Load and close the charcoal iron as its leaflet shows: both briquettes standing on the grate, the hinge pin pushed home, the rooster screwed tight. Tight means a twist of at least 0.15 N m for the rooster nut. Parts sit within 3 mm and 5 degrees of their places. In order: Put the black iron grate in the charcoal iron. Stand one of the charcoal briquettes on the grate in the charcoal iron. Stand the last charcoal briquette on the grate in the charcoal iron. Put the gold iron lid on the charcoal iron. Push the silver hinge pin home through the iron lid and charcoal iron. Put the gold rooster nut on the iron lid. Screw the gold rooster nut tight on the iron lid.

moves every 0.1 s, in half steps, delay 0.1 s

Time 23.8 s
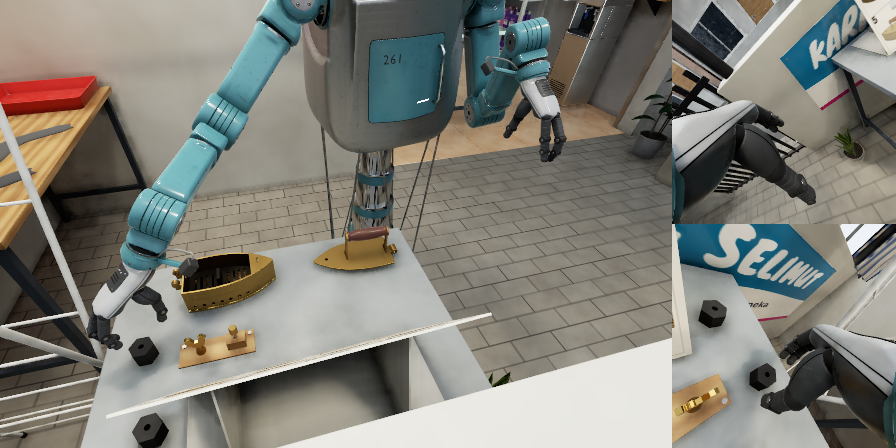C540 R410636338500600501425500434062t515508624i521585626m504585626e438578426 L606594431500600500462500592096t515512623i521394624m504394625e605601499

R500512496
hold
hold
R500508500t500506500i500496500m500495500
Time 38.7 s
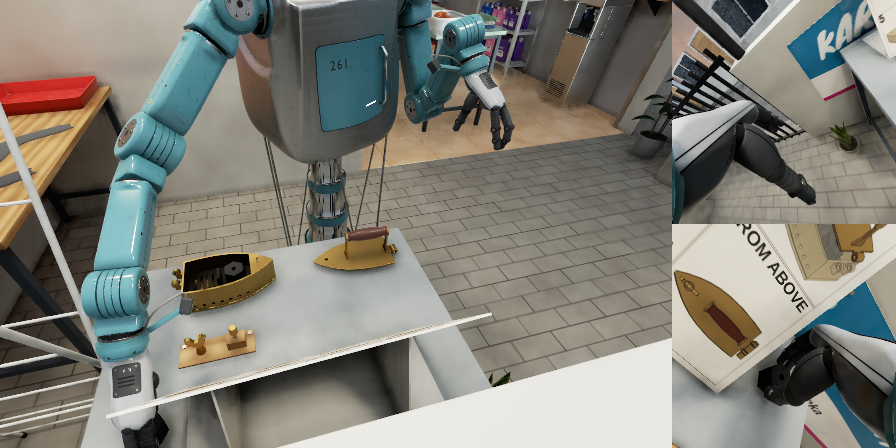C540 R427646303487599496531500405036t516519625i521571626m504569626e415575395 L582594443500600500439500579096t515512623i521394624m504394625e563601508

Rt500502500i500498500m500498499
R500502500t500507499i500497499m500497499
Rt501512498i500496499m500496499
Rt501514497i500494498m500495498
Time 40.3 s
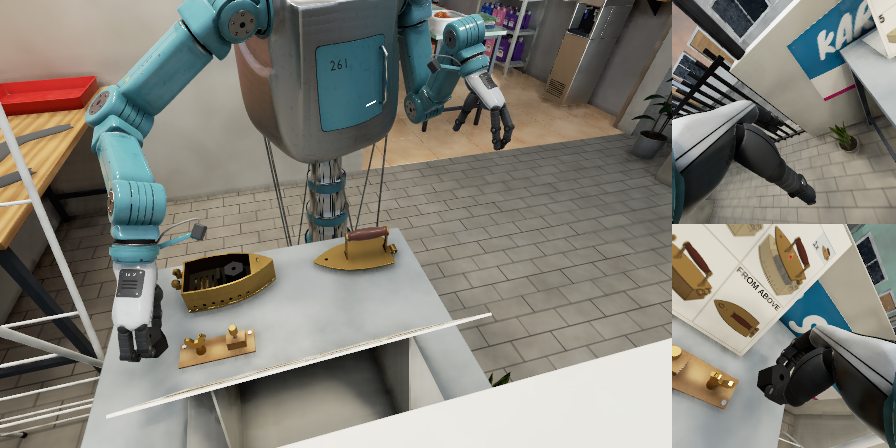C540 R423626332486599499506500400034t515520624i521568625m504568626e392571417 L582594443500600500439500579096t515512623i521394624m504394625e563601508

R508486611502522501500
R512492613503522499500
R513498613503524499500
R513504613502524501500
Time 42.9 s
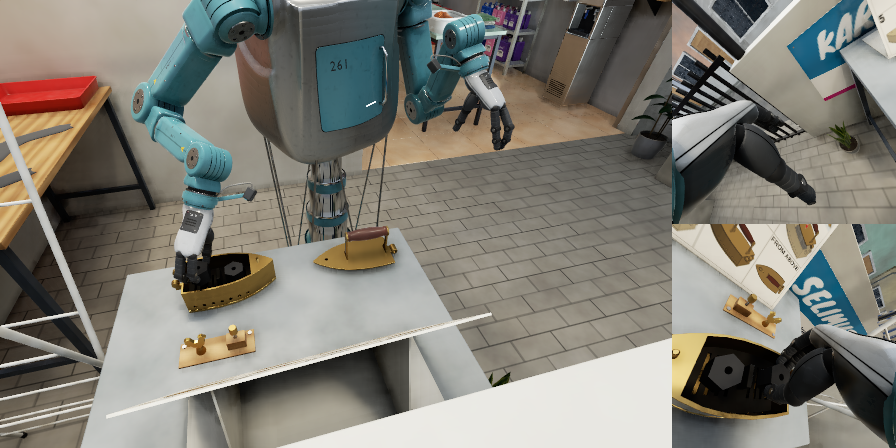C540 R427635374483598503480500402034t516520625i521569625m504568626e393580452 L582594443500600500439500579096t515512623i521394624m504394625e563601508

R500518500
R500510500
R500506500
hold
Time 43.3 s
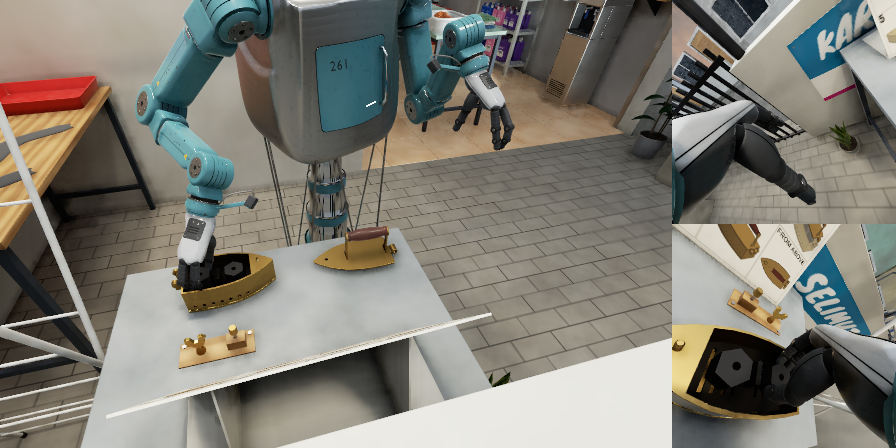C540 R427640374483599503480500402034t516520625i521569625m504568626e395582453 L582594443500600500439500579096t515512623i521394624m504394625e563601508

hold
hold
Rt499506499i500497499m500498499
Rt500501500i500499500m500499500
Rt500499500i500501500m500501500
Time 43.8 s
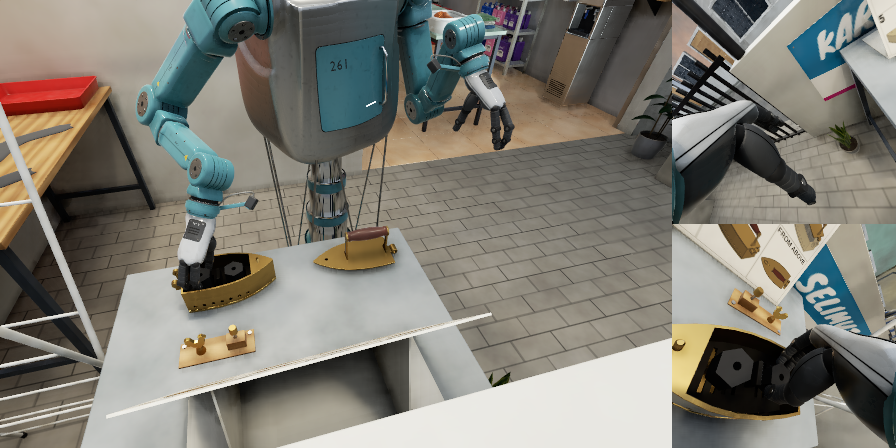C540 R427640374483599503480500402034t516519625i521569625m504568626e395582453 L582594443500600500439500579096t515512623i521394624m504394625e563601508

Rt500498500i500502500m500502500
Rt500498500i500502500m500503500
Rt500497500i500503500m500503500
Ri500503500m500503500
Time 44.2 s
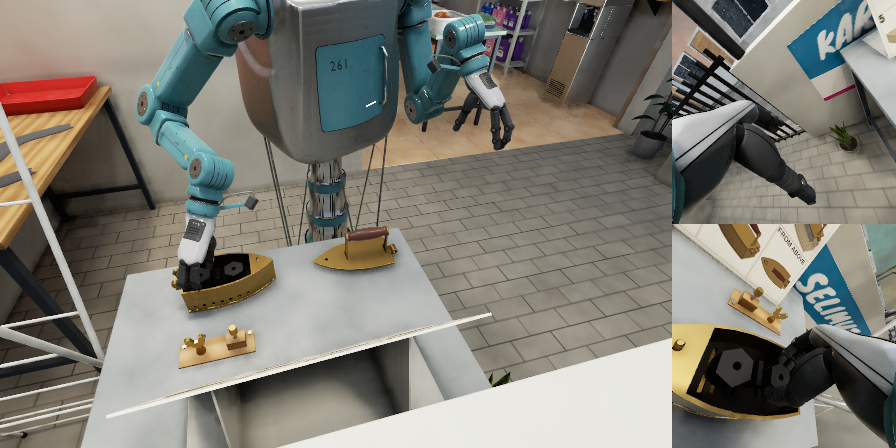C540 R427640374483599503480500402040t516516625i521571625m504571626e395582453 L582594443500600500439500579096t515512623i521394624m504394625e563601508

Rt500499500m500503500
Rt500501500i500502500
Ri500502500
R500492500i500503500m500502500
R500476500e492490494
R500464500m500502500e488488492
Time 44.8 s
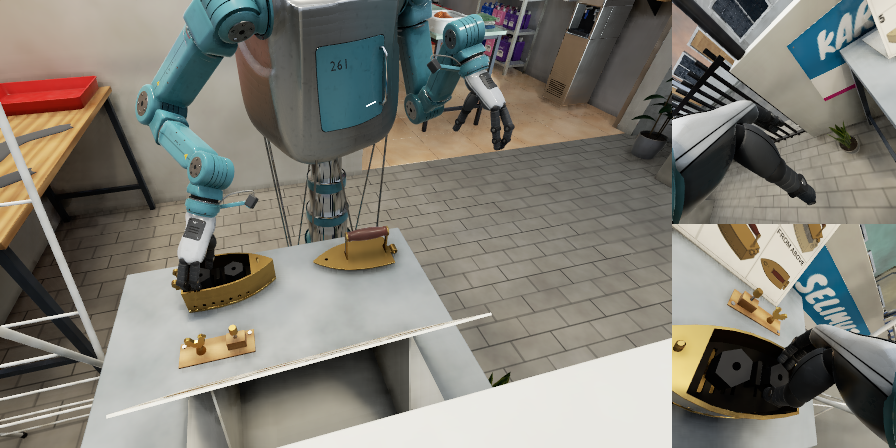C540 R427639374483599503480499402043t516516625i521574625m504574626e395582453 L582594443500600500439500579096t515512623i521394624m504394625e563601508

R500458500t500501500m500502500e488488492
R500468500t499501500
Rt499501500
hold
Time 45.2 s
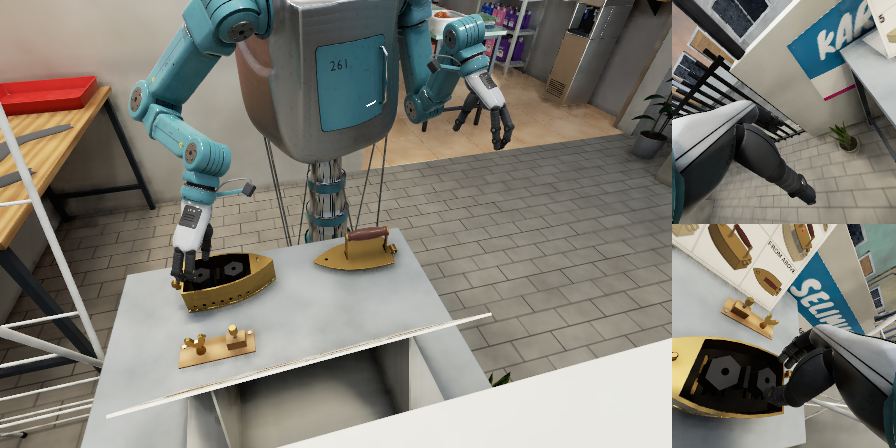C540 R427631374483599503480499402044t516517625i521575625m504576626e392579452 L582594443500600500439500579096t515512623i521394624m504394625e563601508

R500500500
Rm500499499
R503498499t500498499i500503500m500502499
R521484499504498500500t500495500i500506500m500506500
R543470499509494500500
R572466498513490497500
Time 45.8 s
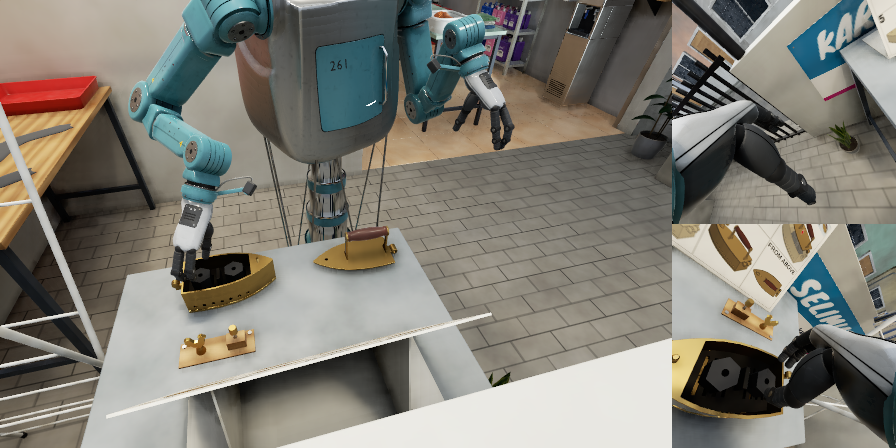C540 R429630374483598504481501402048t515516624i521578625m504578625e392580450 L582594443500600500439500579096t515512623i521394624m504394625e563601508

R596472496515488496500
R610478498517488497500
R612482504519488498500e566540410
R611486510518486495500
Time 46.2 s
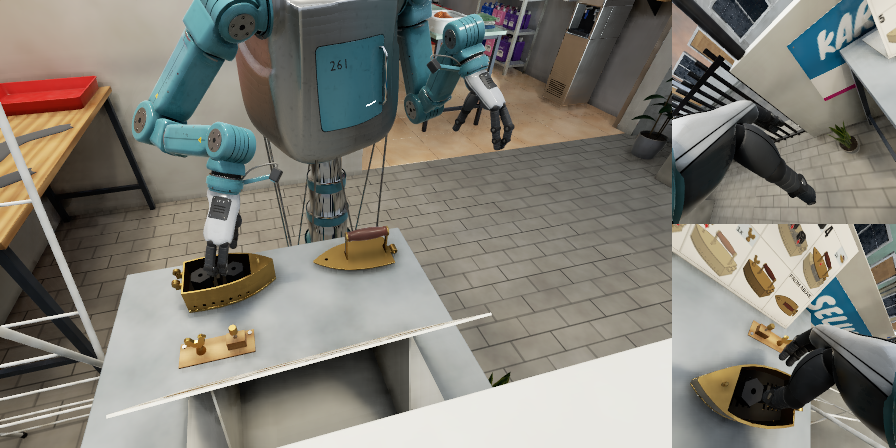C540 R447624373484598512488511401054t515513625i521581625m504581626e400587436 L582594443500600500439500579096t515512623i521394624m504394625e563601508

R610490516519486494500
R609494522519488494500
R608496530519488494500
R609498538517486493500e566506448
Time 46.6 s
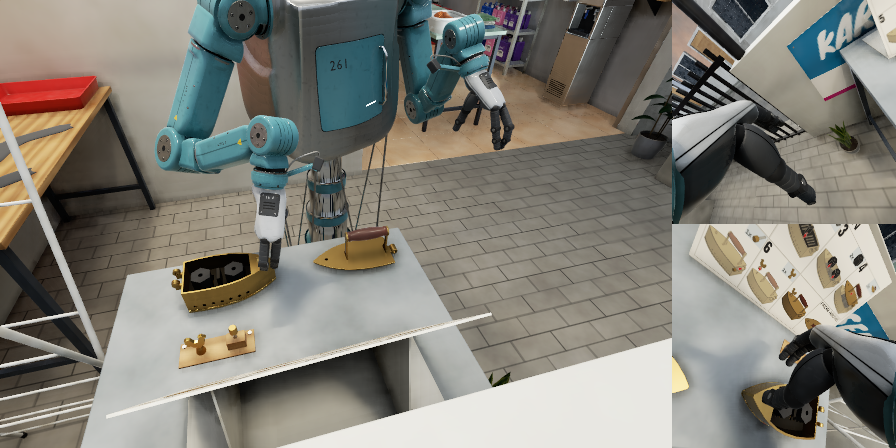C540 R470622377485596524498524403054t515513625i521581625m504581626e417594422 L582594443500600500439500579096t515512623i521394624m504394625e563601508

R605500545517486493500e543480421
R597504552517488493500e541474422
R594508557518490491500e554488449
R596510563518490491500e567506482
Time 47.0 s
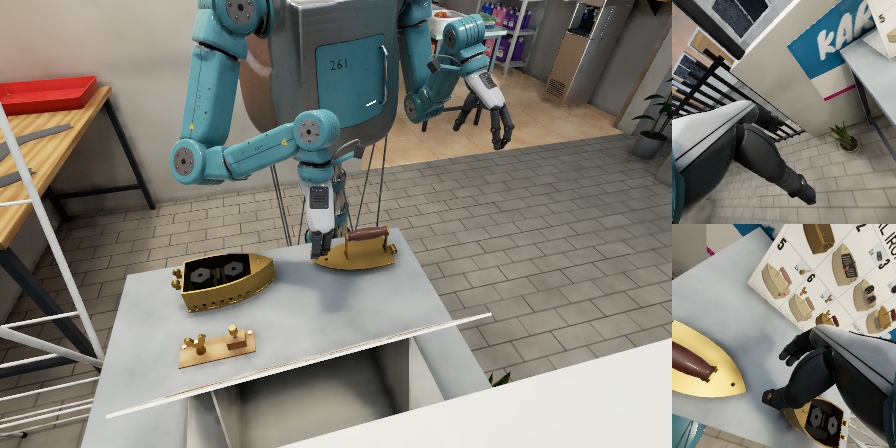C540 R492622386486593534508535407054t515513625i521581625m504581626e429593409 L582594443500600500439500579096t515512623i521394624m504394625e563601508

R593514565518488491500
R576522555515490492500
R554526540512494493500
R528520520507496495500
